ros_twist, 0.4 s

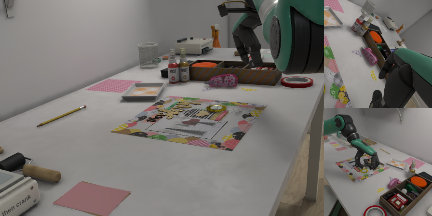R 588 -189 851, -1 -19 -98, 98 -18 3, 19, tips 24 29 134, 26 82 134, 8 54 92. Camera -298 320 1079, 91 -25 -32, -29 -96 -6

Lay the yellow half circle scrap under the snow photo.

twist: {linear: {x: 0.084, y: -0.052, z: -0.064}, angular: {x: -0.20, y: 0.01, z: -0.20}}
gripper: {position: 0.016}
thumb: {thumb_x: -0.001, thumb_y: -0.002, thumb_z: 0.003}
index: {index_x: -0.005, index_y: 0.020, index_z: 0.007}
middle: {middle_x: 0.000, middle_y: 0.000, middle_z: 0.010}
